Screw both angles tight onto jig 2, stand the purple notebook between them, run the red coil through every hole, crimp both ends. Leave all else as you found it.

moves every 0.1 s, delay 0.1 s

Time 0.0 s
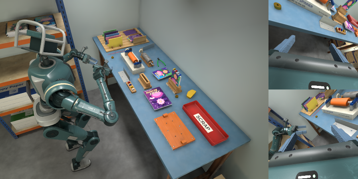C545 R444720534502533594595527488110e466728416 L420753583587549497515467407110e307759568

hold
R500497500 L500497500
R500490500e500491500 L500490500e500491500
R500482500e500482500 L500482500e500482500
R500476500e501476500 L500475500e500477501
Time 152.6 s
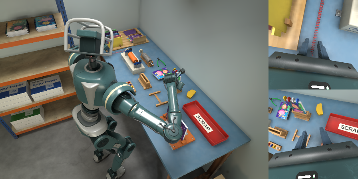C545 R573714469538577552581500441040e548695369 L444766645549585520539500408029e382712568

L498505498
L498505498
L498505497
L499505498500501500500
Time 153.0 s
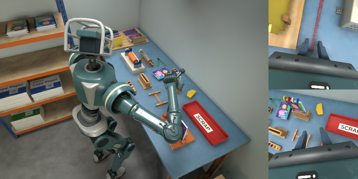C545 R573714469538577552581500441040e548695369 L443768644549585520539499408029e381712567

L500505499
L500507499
L500506500
L500506500
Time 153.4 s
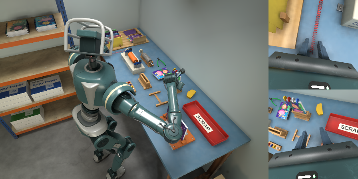C545 R573714469538577552581500441040e548695369 L443770644549585520538500407028e381713567

L500500500
hold
hold
hold
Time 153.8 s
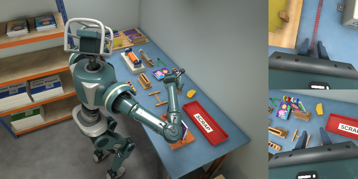C545 R573714469538577552581500441040e548695369 L443770644549585519538499407029e381713567

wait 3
L500500500500500500497
hold
hold
L500500500500500500497
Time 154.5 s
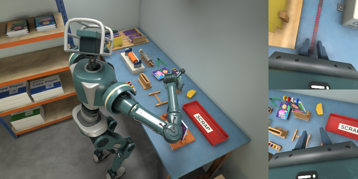C545 R573714469538577552581500441040e548695369 L443770644549585520538499407026e381713567

hold
L500500500500500500497
hold
L500500500500500500497
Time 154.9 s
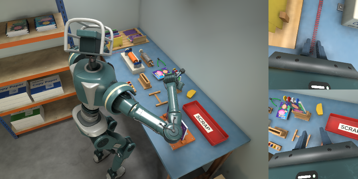C545 R573714469538577552581500441040e548695369 L443770644549585520538499407020e381713567

hold
L500500500500500500497
hold
L500500500500500500497
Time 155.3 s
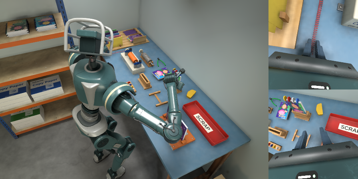C545 R573714469538577552581500441040e548695369 L443770644549585520538499407014e381713567

hold
L500500500500500500497
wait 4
L500487500
L500473500
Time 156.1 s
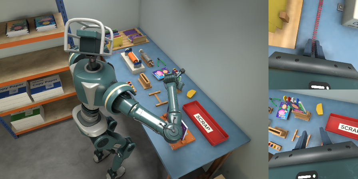C545 R573714469538577552581500441040e548695369 L443768644549585519538499407012e380712567

L500457500
L500449500
L500442500
L500442499500500500500
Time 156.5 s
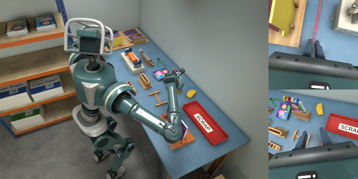C545 R573714469538577552581500441040e548695369 L443748644549585520538500407012e377703569

L500451499
L500465500
L500483500
hold
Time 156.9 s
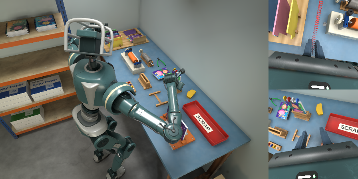C545 R573714469538577552581500441040e548695369 L443732644549585520538500407012e377698570

L500500500
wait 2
B499498499
B498495498
B497492497
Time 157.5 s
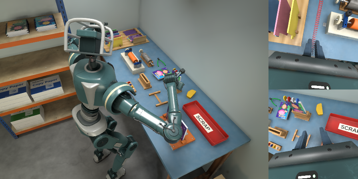C545 R573714469538577552581500441040e548695368 L444733643549585520538500407012e378698569

B496488495
B494485494
B492481492
B491478491
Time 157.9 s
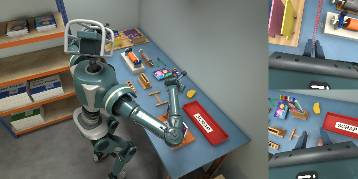C545 R575714461539577551580500440040e548695360 L448733638549585519536500407012e382698564

B490475490
L500500500 B489473489
B488471488
B487468487
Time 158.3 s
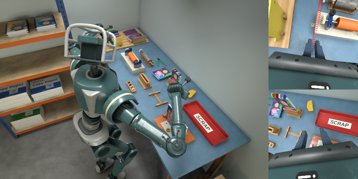C545 R579714446540577550578500437040e549695345 L457733626550585517533500406012e389698554

B487466486
B486464485
B485463484
B484462484
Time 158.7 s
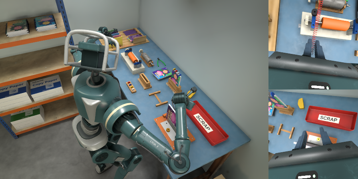C545 R583714425542577548575500434040e549695324 L469733610551585515529500404012e398698541

B484461484
B484460483
B484460483
B484460483
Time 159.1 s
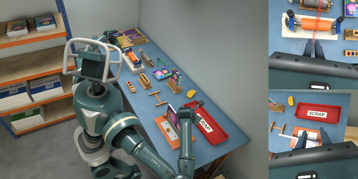C545 R586714400544577546572500430040e547695302 L482733591551585513525500403012e407698525

B484460484
B484461484
B484462484
B485463485
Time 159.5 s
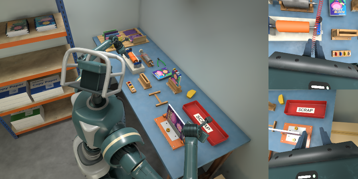C545 R589714376547577544568500427040e545695280 L494732572552585510520500402012e416698509

B486465486
B487467486
B487469487
B488471488
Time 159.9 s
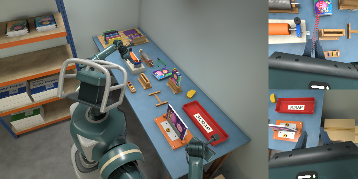C545 R590714355548577542565500424040e542695261 L503733554552585508516500401012e423698496

B490473489
B491476490
B492480491
B493483493
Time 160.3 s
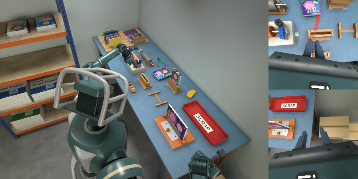C545 R590714339550577541563501422040e540695247 L510732541552585507513500401012e427698485

B494486494
B496489496
B497493497
B499496499
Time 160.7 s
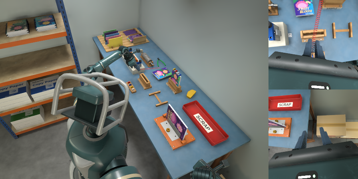C545 R590714330550577540561500421040e538695241 L513732534553585506511500401012e429698481

hold
hold
hold
hold
